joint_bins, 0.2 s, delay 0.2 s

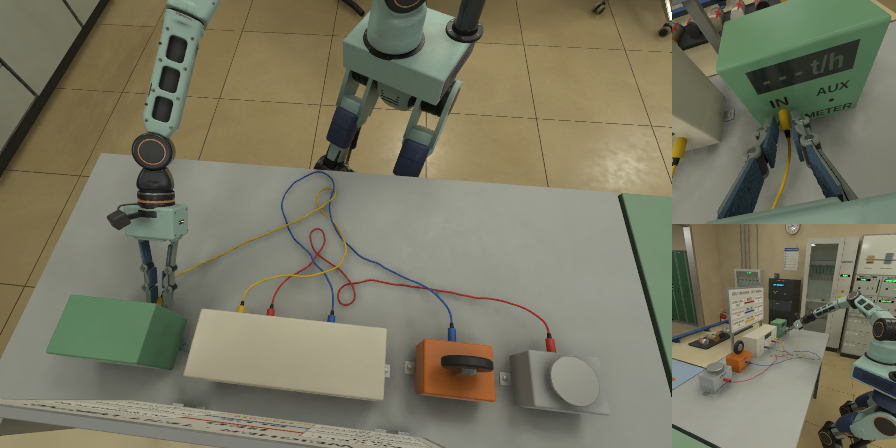R joints 44 72 47 73 4 14 114, 805 -92 59, 71 35 -62, 44 -90 -1, 19. Torso joints 332. Camera 769 321 754, -36 -26 -90, -54 84 -3

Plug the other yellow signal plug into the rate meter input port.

134 122 130 138 129 126 128 46 128
